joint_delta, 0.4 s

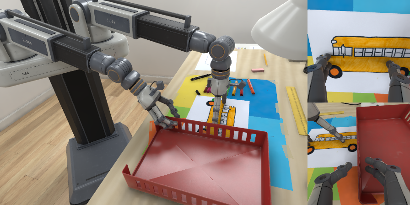R joints -40 75 131 8 -30 80, 583 293 58, 50 50 -70, 71 -71 0, 30, tips 0 -24 145, 12 23 146, -12 23 146. L joints 31 80 199 0 -79 103, 574 484 16, 0 1 -100, 70 -72 0, 126, tips 0 75 145, 12 -74 146, -12 -74 146. Torso joints 600. Camera 1088 67 496, -80 26 -55, 38 92 -12

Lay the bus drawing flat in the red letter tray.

R500500500500500500489t500507500i500494500m500494500 L494499501502501505475t500484500i500519500m500518500
